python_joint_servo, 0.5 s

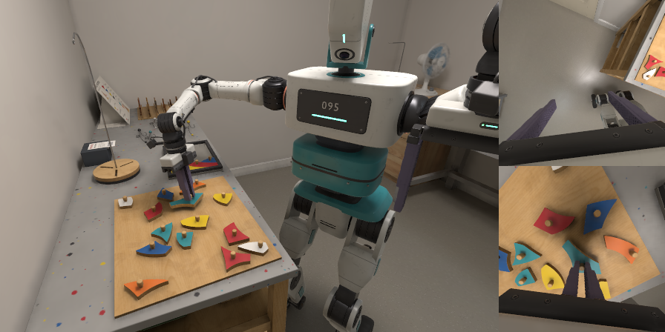R joints 83 82 -92 113 -86 80 102, 367 -376 52, -4 14 -99, -95 -30 -1, 12. L joints -22 132 38 100 129 -91 32, 409 318 310, 0 0 -100, 0 -100 0, 128. Torso joints 334. Base. Camera 850 295 573, -69 -57 -46, -63 78 -2
right.servo_j([1.447, 1.438, -1.603, 1.965, -1.503, 1.397, 1.777])
right.gripper.move(0.012)
left.servo_j([-0.390, 2.300, 0.662, 1.746, 2.250, -1.585, 0.563])
left.gripper.move(0.128)
torso.move(0.334)
base.move(0.000, 0.000, 0.000)

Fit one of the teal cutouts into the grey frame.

right.servo_j([1.512, 1.628, -1.503, 1.993, -1.419, 1.584, 1.522])
right.gripper.move(0.000)
left.servo_j([-0.389, 2.299, 0.662, 1.747, 2.250, -1.586, 0.563])
